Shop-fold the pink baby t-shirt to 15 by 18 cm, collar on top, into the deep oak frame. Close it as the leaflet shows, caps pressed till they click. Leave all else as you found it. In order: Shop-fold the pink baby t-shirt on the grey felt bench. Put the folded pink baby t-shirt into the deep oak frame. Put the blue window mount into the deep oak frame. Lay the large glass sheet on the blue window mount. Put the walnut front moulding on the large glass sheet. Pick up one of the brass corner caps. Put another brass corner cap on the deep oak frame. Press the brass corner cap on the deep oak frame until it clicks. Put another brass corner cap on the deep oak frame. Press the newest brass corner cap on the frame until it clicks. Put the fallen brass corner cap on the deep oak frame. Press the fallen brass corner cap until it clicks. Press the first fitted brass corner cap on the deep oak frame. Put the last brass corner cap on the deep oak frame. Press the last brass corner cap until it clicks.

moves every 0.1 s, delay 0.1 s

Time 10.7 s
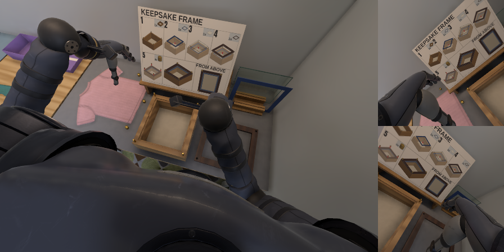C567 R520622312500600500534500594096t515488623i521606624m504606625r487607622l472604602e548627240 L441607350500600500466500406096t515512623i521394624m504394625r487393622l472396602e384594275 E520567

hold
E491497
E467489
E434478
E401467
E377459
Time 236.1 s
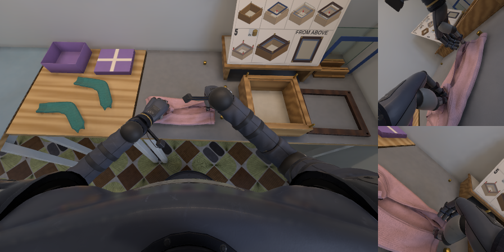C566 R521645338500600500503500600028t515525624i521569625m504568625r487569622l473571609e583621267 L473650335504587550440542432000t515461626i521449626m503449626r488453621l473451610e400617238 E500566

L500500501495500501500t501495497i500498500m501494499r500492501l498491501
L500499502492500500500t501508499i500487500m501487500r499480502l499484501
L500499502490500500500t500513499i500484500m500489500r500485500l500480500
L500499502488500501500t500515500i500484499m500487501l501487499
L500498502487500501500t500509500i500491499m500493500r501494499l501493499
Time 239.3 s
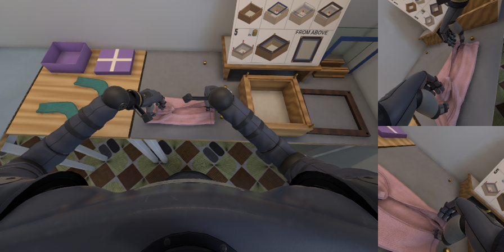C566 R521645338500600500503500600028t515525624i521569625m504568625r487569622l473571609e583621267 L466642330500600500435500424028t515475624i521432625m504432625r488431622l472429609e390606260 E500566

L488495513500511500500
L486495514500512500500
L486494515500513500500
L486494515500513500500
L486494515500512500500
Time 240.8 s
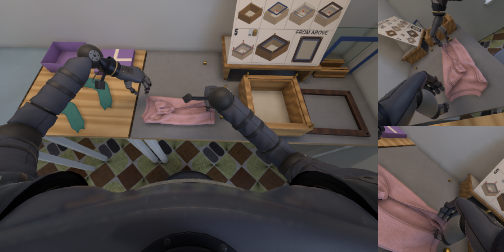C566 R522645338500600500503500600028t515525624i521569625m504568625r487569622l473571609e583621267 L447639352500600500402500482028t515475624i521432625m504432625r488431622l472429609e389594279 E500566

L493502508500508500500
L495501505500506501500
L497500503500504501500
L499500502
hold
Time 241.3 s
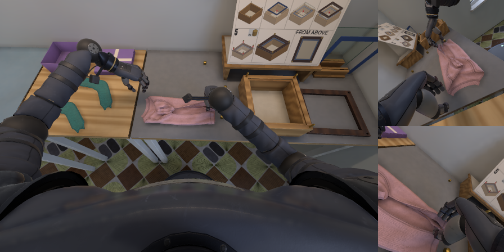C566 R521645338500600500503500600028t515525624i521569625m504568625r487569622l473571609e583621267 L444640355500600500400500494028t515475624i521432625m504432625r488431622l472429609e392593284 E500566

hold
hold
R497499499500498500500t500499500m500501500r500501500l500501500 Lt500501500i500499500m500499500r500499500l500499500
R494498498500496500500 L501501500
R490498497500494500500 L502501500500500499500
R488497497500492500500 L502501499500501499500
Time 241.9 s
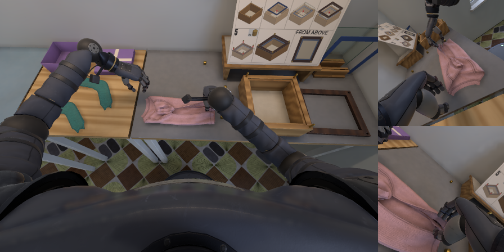C566 R520644338500600500499500600029t515524624i521569625m504569625r487570622l472571609e582621267 L444640355500600500400500494030t515476624i521431625m504431625r488430622l472429609e393593284 E500566

R486496497500490500500 L502501499500501499500
R484496496500489500500 L502502500500501499500
R483496495500489500500 L503502500
R483496496500488500500 L503502500500501499500
R484496496500488501500 L503502499
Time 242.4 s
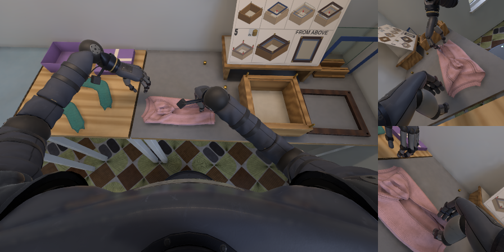C566 R512642336500600500480500598030t515524624i521569625m504569625r487570622l472572609e581620270 L445641355502600500400502496030t515476624i521431625m504431625r488430622l472429609e394593284 E500566

R484496496500489501500 L502502499500501499500
R483496496500489500500e499496509 L502501500
R484496496500489500500 L502501500500501499500
R484497496500489500500 L503502500
R484496496500488500500 L503502499500501499500
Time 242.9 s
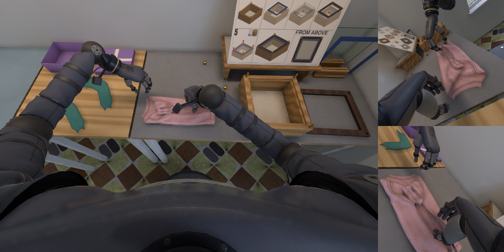C566 R503641334500600500459500591030t515524624i521569625m504569625r487570622l472572609e580618274 L447642355504600500400503498030t515476624i521431625m504431625r488430622l472429609e394594284 E500566

R484496495500488500500 L503502499
R484496496500489500500 L502502500500501499500
R483496496500489501500 L502502500500501499500
R483496496500489501500 L502501500500501499500
R484496496500489500500 L503501500500501499500
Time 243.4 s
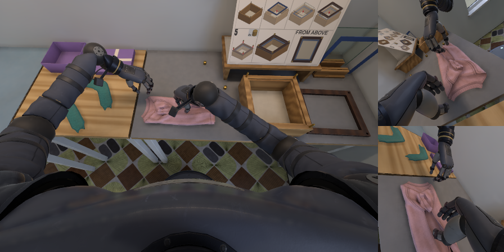C566 R494639332500600500441500581030t515524624i521569625m504569625r487570622l472572609e577617279 L448643355505600500400505499030t515476624i521431625m504431625r488430622l472429609e395595285 E500566

R484497496500488500500 L503501500
R482499496500488500500 L502502499500501499500
R481503497499489499500 L502502499
R481505497499489498500 L502502500501501499500
R481504497499489498500 L503502500501501499500
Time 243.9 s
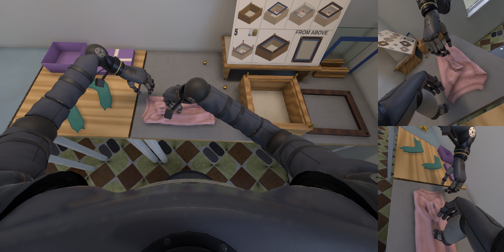C566 R484639330501600499425501566030t515524624i521569625m504569625r487570622l472572609e573615284 L449644355507600500400507501030t515476624i521431625m504431625r488430622l472429609e396596285 E500566

R482505497499489499500 L503502500500501499500
R481504497500489499500 L503501500
R481505497500489498500 L502501500500501499500
R481504497499489498500 L502501499
R481505497499489499500 L502502499500501499500
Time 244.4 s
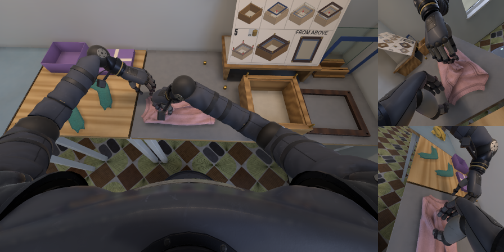C566 R474641328505600499413505549030t515524624i521569625m504569625r487570622l472572609e565613289 L451645355509600500400509503030t515476624i521431625m504431625r488430622l472429609e397596285 E500566

R481505497499489499500 L503502500500501499500
R481504497499489499500 L503502500500501499500
R481504497500489499500 L503501500500501499500
R481505496500489498500 L502501500500501499500
R481505496499489498500 L502501500
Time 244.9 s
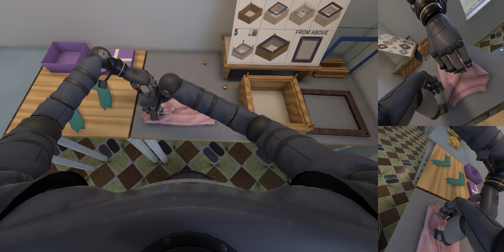C567 R464644327508600499405508530030t515524624i521569625m504569625r487570622l472572609e556610293 L452646355510599500401510505030t515476624i521431625m504431625r488430622l472429609e398597285 E500566

R481504497499488499500 L503502499500501499500
R482504497499489499500e485488511 L503502499
R485504497500491499500e488486512 L502501500500501499500
R488503498500493499500e490488509 L501501500
R491502499500495500500e493491507 L501501500
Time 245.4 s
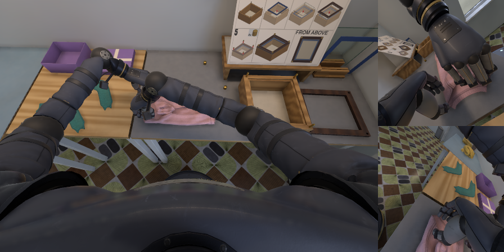C567 R455646325512599500401512511030t515524624i521569625m504569625r487570622l472572609e548604298 L453647354512599500401512506030t515476624i521431625m504431625r488430622l472429609e399598286 E500566

R494501499500497500500e496493506
L501500500
R500500500500499500500
hold
hold
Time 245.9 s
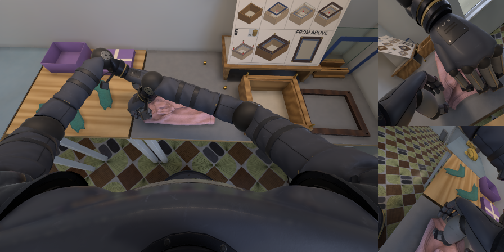C566 R452647325512599500401512506030t515524624i521569625m504569625r487570622l472572609e545601300 L454647354512599500401512506030t515476624i521431625m504431625r488430622l472429609e399598286 E500566

R500502499 L500502499
R500505499e502497503 L500505499
R501507499e503495505 L500507499
R501507500e503495505 L500507500
R501507500e502497503 L500507500
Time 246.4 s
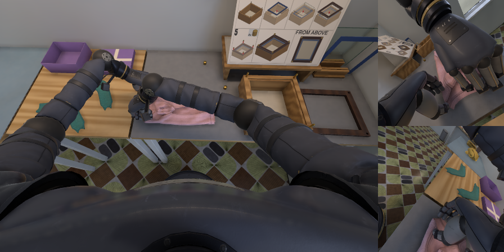C566 R453649324512599500401512506030t515524624i521569625m504569625r487570622l472572609e546600301 L454649354512599500401512506030t515476624i521431625m504431625r488430622l472429609e400598286 E500566

R501505500e502497503 L500506499
R500503500e501498502
L500501500
R500500499
hold
hold
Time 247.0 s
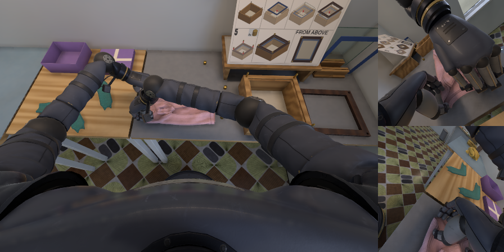C566 R453651324512599500401512506030t515524624i521569625m504569625r487570622l472572609e547599302 L453651354512599500401512506030t515476624i521431625m504431625r488430622l472429609e400599285 E500566

R500502500 L500501500
R500503500e500496503 L500503500
R500504500e501493505 L500505500
R500504501e501494505 L500505500
hold
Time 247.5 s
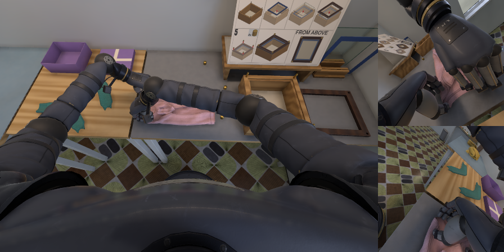C566 R453653325512599500401512506030t515524624i521569625m504569625r487570622l472572609e547597303 L453653354512599500401512506030t515476624i521431625m504431625r488430622l472429609e401599285 E500566

hold
hold
hold
R500501499 L500501500
R500502500e501496503
Re501495503 L501501499
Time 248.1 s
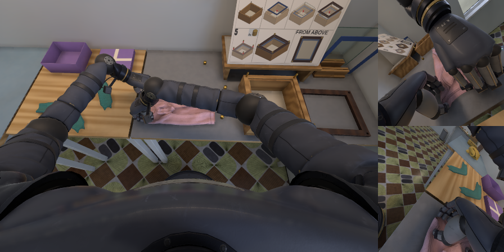C566 R453653324512599500401512506030t515524624i521569625m504569625r487570622l472572609e547597304 L453653354512599500401512506030t515476624i521431625m504431625r488430622l472429609e401599285 E500566

hold
L500500500
hold
Rt500504500i500497500m500496500r500496500l500496500 L500500500t500495500i500504500m500504500r500505500l500504500
Rt500505500i500496500m500495500r500495500l500495500 Lm500505500l500505500
Ri500496500m500495500r500495500l500495500 Lt500495500i500505500m500505500r500506500l501506500
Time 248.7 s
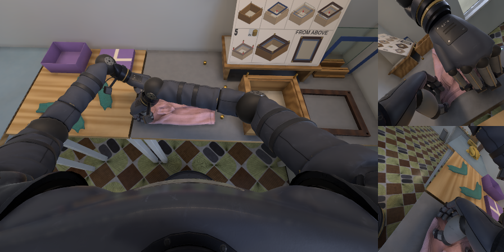C566 R453653325512599500401512506026t515526624i521567625m504567625r487568622l472570609e547596305 L454653354512599500401512506026t515474624i521433625m504433625r488432622l472430610e401600285 E500566

Rt500504500i500496500m500495500r500495500l500495500 Lt500495500i500505500m500505500r500506500l501506500
Rt500504500i500496500m500495500r500495500l500496500 Lt500496500i500505500m500505500r500506500l500506500
Rt500504500i500496500m500495500r500495500l500496500 Lt500496500i500505500m500505500r500506500l500506500
Rt499504500i500495500m500495500r500495500l500496500 Lt500495500i500505500m500505500r500506500l500506500
Rt499504500i500495500m500495500r500495500l500496500 Lt500495500i500505500m500505500r500506500l500506500
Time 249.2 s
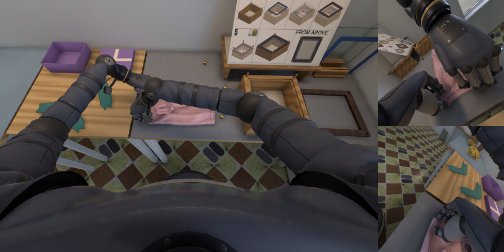C566 R453653325512599500401512506013t516532624i521561625m504560625r487560622l472563609e547596305 L454653354512599500401512506012t515467624i521440626m504440625r488442622l472440610e401600285 E500566

Rt500505500i500495500m500495500r500495500l500496500 Lt500495500i500506500m500505500r500506500l500506500
Rt500505500i500495500m500495500r500495500l500496500 Lt500495500i500506500m500506500r500506500l500506500
Rt500505500i500495500m500494500r500495500l500496500 Lt500495500i500506500m500506500r500506499l500506500
Rt500505500i500495500m500494500r500494500l500496500 Lt500494500i500507499m500506500r500505499
Rt500506500i500494500m500494500r500494500l501496500 Lt500493499i500507498m500506499
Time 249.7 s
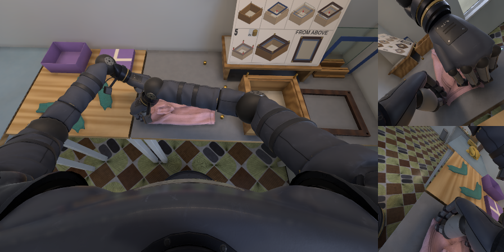C566 R453653325512599500401512506000t515538625i521554626m504551626r487552622l472556609e547596305 L453653354512599500401512506000t515461625i521447626m504448626r488451622l472449610e401600285 E500566

Rt500507500i500493499l501495500 Lt500493499
Rt501508499i500493498l500495500 Lt500495499i500502499m500501499
Ri499495499l500496500 Lt501491497i499505498m500502499
Rt502510496i499493497m501497498 Lt502486495i499508497m500503498
Rt502515494i498490496m501496497 Lt502484493i498510496m501504498
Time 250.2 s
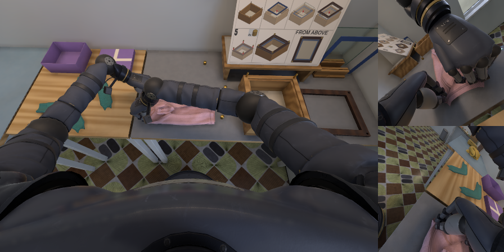C566 R453653325512599500401512506000t514540626i522552626m504548626r487547622l472550609e547596305 L453653354512599500401512506000t514457625i522449626m504452625r488453621l472451610e401600285 E500566

Rt503519493i499489496m501495497
hold
Rt503516494 Lt503487495
hold
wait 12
R501497499e502496503 L501497500
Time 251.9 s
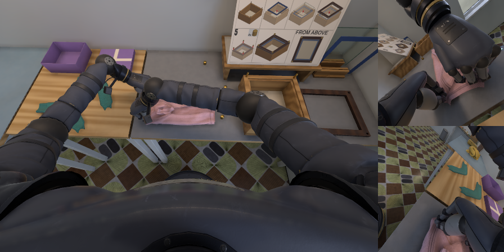C566 R453653325512599500401512506000t513543624i522547625m504547626r487547622l472549609e547596305 L453653354512599500401512506000t514456624i520449626m505452625r488453621l472451610e401600285 E500566

R502494499e503492506 L501494500
R502492500e503491507 L501492500
R502492501e503491507 L502492500
R502492500e503493505 L502492500m500504498
R502493500 L502492500
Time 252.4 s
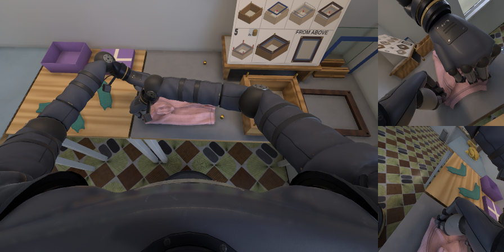C566 R453650325512599500401512506000t513543624i522548625m504548626r487547622l472549609e548592307 L454650354512599500401512506000t514456624i520449626m505452625r488453621l472451610e400599285 E500566

R501496500
hold
Lt501495499i500504499m500499500r500496500l500497500
Rt502500500i499501500m500501499r500502500l500501500
Ri499503500m500503499r500504500l500504500 Lt501496499
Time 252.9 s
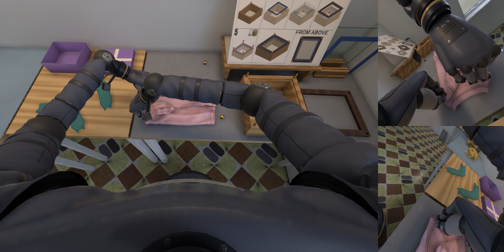C566 R454648325512599500401512506000t513543624i522548625m504548626r487547622l472549609e549591308 L455648354512599500401512506000t514456624i521448626m504451625r488451621l472449610e400598286 E500566

Lt501500499i500502499m500499500
Rt502503499i500501500m500501500
Rt502504499
Rt502503499i500502500 Lt501497499
Rt502502499 Lt501495499
Ri500503501 Li501499500m500501499
Lt501496498
Rt502503499 Lt501497499i501498501
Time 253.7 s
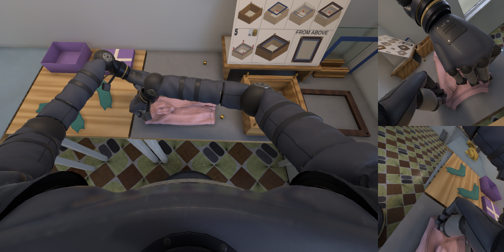C566 R454648325512599500401512506000t512541624i521548625m504551625r487551622l472553609e549591308 L454649354512599500401512506000t513459625i521451625m504450625r488449621l472448610e400598286 E500566

Rt502504499i501501500m500499500 Li500498500
Lt501496499i500499500
Rt502503499
Rt502502499i500503500 Lt501497499i500499500
hold
hold
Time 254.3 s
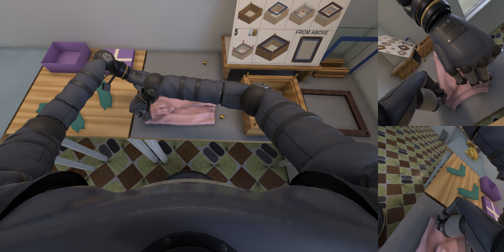C566 R454648325512599500401512506000t512541624i521548625m504550626r487551622l472553609e549591308 L455649354512599500401512506000t513459624i521451625m504450625r488449621l472448610e400599286 E500566

Rt501504499i501503500
hold
hold
Rt501503499
hold
Ri501504501
hold
hold
Rm500499499 Li501498500
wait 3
Ri500503501
hold
R501497499t501503499i500503500 L501497500
R503493499 L502493500
R503491500t501503499 L503490500
R503490500i501502500 L503490499
R503490500t501504499 L503490499
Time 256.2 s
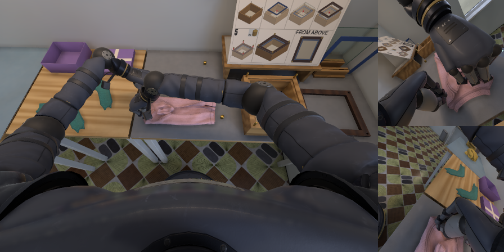C566 R454646324512599500401512506000t512541624i522548625m504550625r487551622l472553609e550590309 L455646354512599500401512506000t513459624i522451625m504450625r488449621l472448610e400598286 E500566

R504490500 L503490500
R503493500 L502493500
Rt501503499 L501497500
Ri500503501
hold
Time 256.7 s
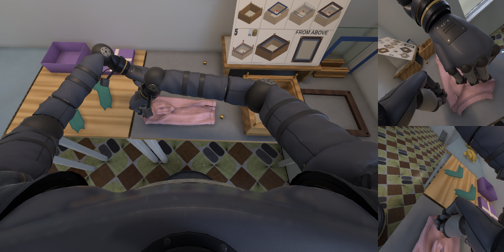C566 R456642324512599500401512506000t512541624i522548625m504550625r487551622l472553609e552589310 L456642354512599500401512506000t513459624i522451625m504450625r488449621l472448610e399597286 E500566

hold
Ri501502500 Li500497500
Rt501503499
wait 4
Lt500497498
hold
hold
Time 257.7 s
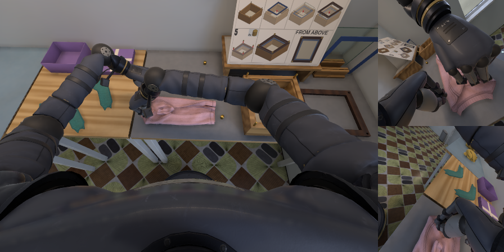C566 R456642324512599500401512506000t513541624i522548625m504550625r487551622l472553609e552589310 L456642354512599500401512506000t513459624i522451625m504450625r488449621l472448610e399597286 E500566

Lt501496499i501498500
hold
hold
Li500498500
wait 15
Lt500497499
hold
hold
Li501497500
hold
hold
hold
hold
hold
hold
hold
Lt501496499i500498500
hold
hold
hold
hold
hold
hold
hold
hold
hold
hold
hold
hold
R500502500i501505501 L500501500t501497499i501497501l500499500
R500504500500500501500t500497499i501508501m500505500r500505500l499505501 L500503500500500501500t500503500i502492502m500495501r499495501l500495500
R499506500500500503500t500487500i502516502m500509500r500513501l499509501 L499506499500500502500t500513500i502484501m500491500r499489501l499488500
R499507500500500504500t500482501i501519502m500513501r500516500l500514500 L499508499500500503500t500518500i500480500m500486500r500486500l500485500
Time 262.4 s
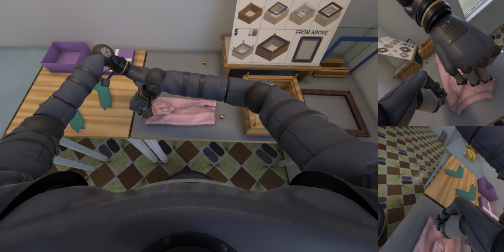C566 R456643324511599500401511506000t513540623i523550626m504552625r487554622l472555609e552589309 L456643354511599500401511506000t513460624i523448626m504448625r487446622l472445610e399597286 E500566

R499509500500500503500t501485501i501516500m500512500 L498509499500500504500i500484500r501491499l500490500e499498502
R499510500500500504500i499509498m500510500r500507499l501507500 L499510500500500504500i499491499m500490500r500492500l501492500
R498511500500500504500t501498500i498504499l501505500 L498510500500500504500t501502500r500495500
R499510501500501504500i498501499 L499510499500500504500i499500499
R499508500500500503500t501501500 L499508499501500504500t501499501i499501500
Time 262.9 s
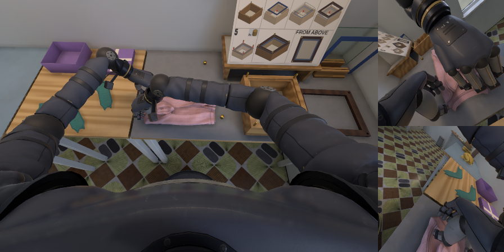C567 R454648324504600500400504506030t514524624i522570626m504568625r487569621l473570610e553593307 L455648354504600500400504506031t514477624i522430626m504432625r487432622l472430610e400597287 E500566

R499507500500500503500 L499507499
R499504500 L499505500500500502500
R500503500500500501500t501501500i499499500 L499503500
L500501500t501499500i499501500
hold
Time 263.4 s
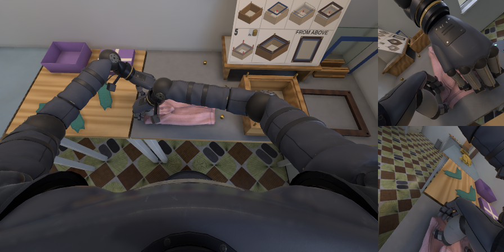C567 R454651325500600500400500506029t515525624i521569625m504568625r487569621l473571609e554595305 L454651354500600500400500506029t514476625i522431626m504432625r488431621l472429610e400597287 E500566

hold
hold
R500502500 L500501500
R500504500 L500503500
R500504499 L501505500
R500504500 L501504500
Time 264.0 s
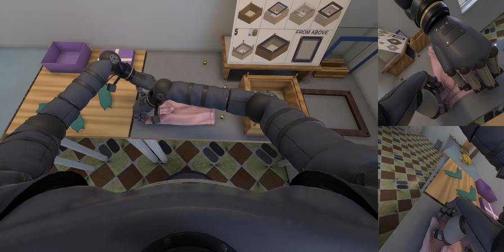C566 R454652325500600500400500506028t515525624i521568625m504568625r487569621l473571609e554596305 L454652354500600500400500506028t515475625i521432626m504432625r488431621l472429610e400598287 E500566

L500502500
R500501500 L500501500
hold
hold
L500501500500500499500m500500501
R500501500500500498500 L500501500500500498500i501500499
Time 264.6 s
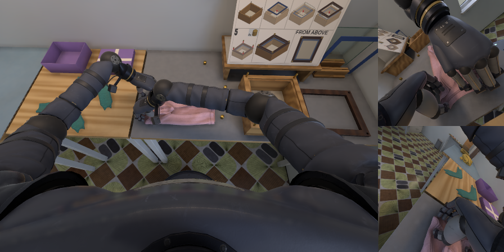C566 R454653325500600500400500506028t515525624i521568625m504568625r487569621l473571609e554596305 L455653354500600500400500506028t515475624i521432626m504432625r488431621l472429610e401598287 E500566

L500502500500500498500
R499501500500500498500 L499502500500500498500m500499500
Rt499500501
R500501500
hold
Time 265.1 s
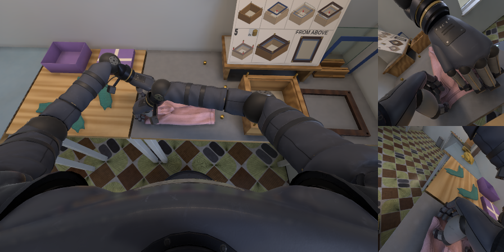C566 R454654325503600500400503506028t515525625i521568625m504568625r487569621l473571609e552596305 L455654354504600500400504506028t515475624i522432625m504432625r488431621l472429610e401599286 E500566

L500501500i499500501
Lm500499501
hold
L500502500i500499500
R500502500t500500499 L500503500m500499500
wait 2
Lm500498501
hold
Rt500503500i500496500m500496500r500496500l500496500 Lt500495500i500503500m500503501r500504500l500505499
Rt500504500i500495500m500495500r500495500 Li500504500m500505500r500505500
Ri500495500l500495500 Lt500495500i500505500m500505500l500505500
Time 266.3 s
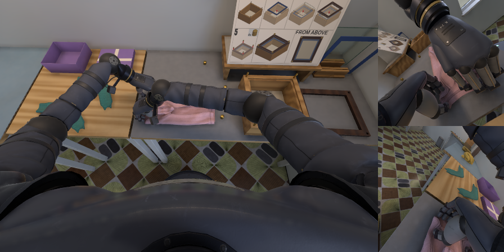C566 R454654325503600500400503506027t515525624i521568625m504568625r487568621l473570609e552596305 L454654354504600500400504506027t515474624i521432625m504432625r488432621l472430610e401599286 E500566

Rt500504500i500494500m500495500r500495500l500495500 Lt500495500i500505500m500506500r500505500l500505500
Rt500504500i500495500m500495500r500495500l500495500 Li500505500m500505500r500505500l500505500
Rt500504500i500494500m500495500r500495500l500495500 Lt500495500i500505500m500505500r500505500l500505500
Rt500505500i500494500m500495500r500495500l500495500 Lt500495500i500506500m500505500r500505500l500505500
Rt501505500i500494500m500495500r500495500l500494500 Lt500495500i500506500m500505500r500505500l500505500
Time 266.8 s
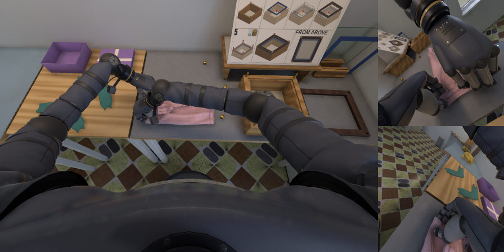C566 R454654325503600500400503506015t514529624i521559626m504560625r487560622l473562609e552596305 L455654354504600500400504507013t515467625i521438626m504440625r488440621l472439609e401599287 E500566

Rt501506500i500494500m500495500r500495500l500494500 Lt499494500i500507500m500505500r500505500l501505500
Rt501507500i500493499m500494500r500495500l500494500 Lt499494500i500507500m500506500r500505500l501505500
Rt500507500i500493499m500494500r500495500l500494500 Lt499493499i500508499m500506499r500505500l500505500
Rt500508499i500494498m500494499r500495500l500494500 Lt500491499i500505499m500507499r500505500l500505500
Rt501504499m500494499r500495500 Lt500495499m500507499r500505500l500505500
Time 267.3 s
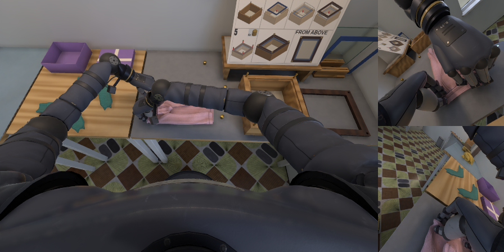C566 R454653325503600500400503506004t514533625i521551626m504553626r487553622l472553610e552596305 L455653354504600500400504506003t515463626i521445627m504445626r487448622l472447609e401599287 E500566

Rt501511497i500496499m500497499r500496500 Lt500492497i500507498m500503498r500504500
Rt502518495i499494498m501496498 Lt501485495i499511497m501505497
Rt502522493i499492497m501495497 Lt501480493i499513496m501506497
Lt501480493
hold
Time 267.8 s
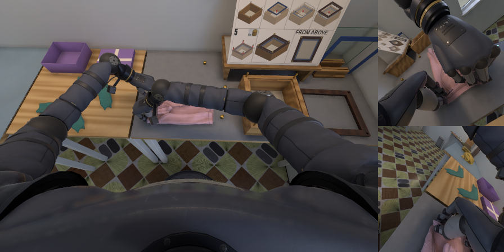C566 R453653325503600500400503506001t514534625i521549625m504551626r487547622l472549610e552596305 L455653354504600500400504506000t515462626i521447626m504447626r487453622l472451609e401599287 E500566

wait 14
R501498501 L499500500
R501495500 L499496500
R500492500 L500492500
R500490500 L501489500
R501490500 L501489500
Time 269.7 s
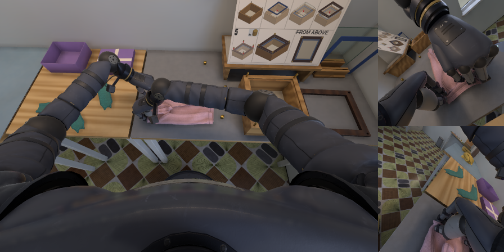C567 R454651324503600500400503506000t514535625i521549625m504551626r487547622l472549610e553595305 L455652353504600500400504506000t516461625i522447626m504448626r487453622l472451609e400598286 E500566

R501490500 L501490500
R501490500 L501490500
R501491500 L500491500
L500495500
hold
